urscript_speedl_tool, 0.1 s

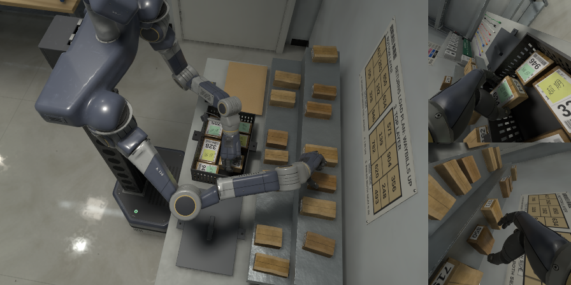R 356 1065 454, 63 77 -13, 20 0 98, 75, tips 15 2 124, 24 92 125, 6 91 125, -10 41 66, -21 39 59. L 73 1206 570, 25 97 -5, 21 0 98, 56, tips 15 -11 124, 24 -82 125, 6 -82 125, -10 -43 56, -22 -42 51. Base. Camera 1312, 0 88 47, 100 0 0

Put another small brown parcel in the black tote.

speedl(in_tool([0.000, 0.000, 0.000, 0.00, 0.00, 0.00]), a=5) # right
rq_move(55) # right
set_thumb([0.000, 0.000, 0.000]) # right
set_index([0.000, 0.000, 0.000]) # right
set_middle([0.000, 0.000, 0.000]) # right
set_ring([0.000, 0.000, 0.000]) # right
set_little([0.000, 0.000, 0.000]) # right
speedl(in_tool([-0.003, -0.007, 0.049, 0.04, -0.02, 0.03]), a=5) # left
rq_move(147) # left
set_thumb([0.000, 0.000, 0.000]) # left
set_index([0.000, 0.000, 0.000]) # left
set_middle([0.000, 0.000, 0.000]) # left
set_ring([0.000, 0.000, 0.000]) # left
set_little([0.000, 0.000, 0.000]) # left
set_base([0.000, 0.000, 0.00])
